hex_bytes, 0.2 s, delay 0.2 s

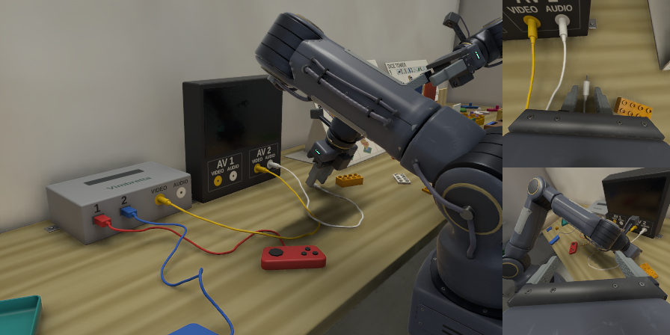R 349 95 893, -85 42 -32, -20 30 93, 110. L 165 341 1003, -30 87 40, 80 0 61, 31. Camera 365, 0 29 96, 100 -1 0

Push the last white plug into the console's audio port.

800800800800800800000804800808800800800B87
